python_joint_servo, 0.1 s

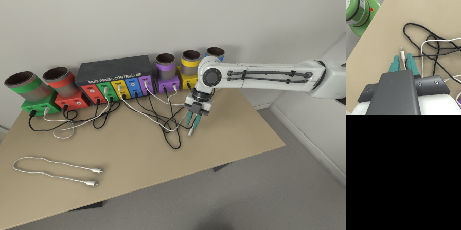R joints 53 84 -99 117 102 -79 -78, 743 33 73, -29 24 -93, 65 76 0, 23. Torso joints 435. Base. Head -14 54. Camera 513 177 496, 56 -15 -81, -25 -97 0
arm.servo_j([0.929, 1.473, -1.735, 2.044, 1.785, -1.379, -1.365])
arm.gripper.move(0.023)
torso.move(0.435)
base.move(0.000, 0.000, 0.000)
head.move(-0.252, 0.949)

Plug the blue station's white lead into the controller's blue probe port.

arm.servo_j([0.940, 1.454, -1.759, 2.055, 1.755, -1.365, -1.355])
arm.gripper.move(0.020)
head.move(-0.254, 0.950)
